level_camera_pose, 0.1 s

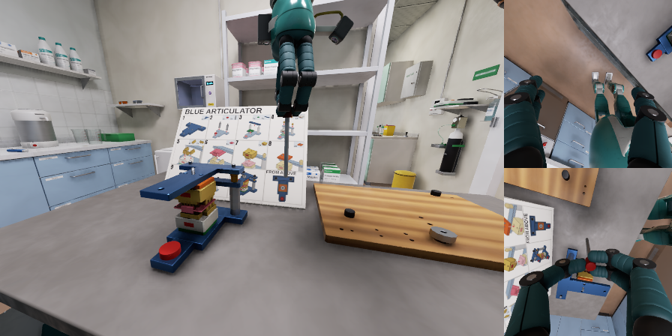R 55 -12 275, 0 100 -2, 3 -2 -100, 2, tips 0 -10 129, 12 8 130, -12 9 131. L -326 -24 79, 0 100 0, 91 0 41, 126, tips 0 75 145, 12 -74 147, -12 -74 147. Base. Head -24 14. Camera 208, 0 25 97, 100 0 0
R514497319500600498503498400002t500500500i500500500m500500500 L419494270500600500591500541126t500500500i500500500m500500500 B500500500 E500500

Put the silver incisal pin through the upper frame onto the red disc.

R501495315500600497502497400000t500505497i500496498m500494497 L418494270500600500591500541126
